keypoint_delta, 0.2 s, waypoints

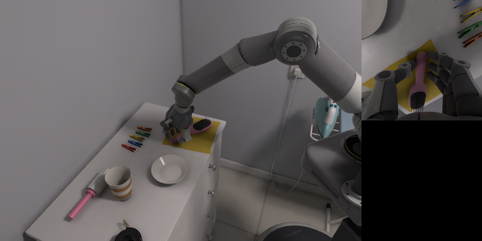R -52 797 868, -17 97 15, -60 -23 77, 30, tips 0 -26 176, 30 24 178, 0 27 178, -30 25 178. Camera 829, -3 63 77, 100 4 0

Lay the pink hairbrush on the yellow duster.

R500500500503501496497499503t500495500i500505500m500501500r500502500
